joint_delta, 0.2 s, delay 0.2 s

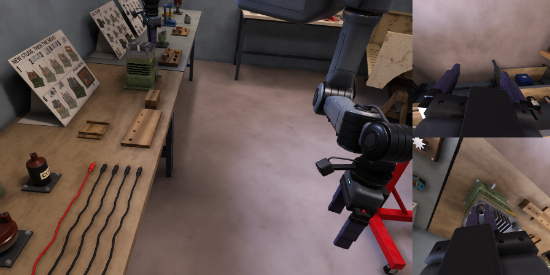R joints 29 114 -119 87 -3 23 -97, -51 -738 214, 0 0 -100, 10 100 0, 16. L joints -3 -2 30 113 20 -105 69, 361 441 192, 13 -4 -99, 87 48 9, 94. Torso joints 628. Base. Camera 880 488 673, -63 -54 -57, -69 72 8

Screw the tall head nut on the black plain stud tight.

R621528470495396496868484 B500500500
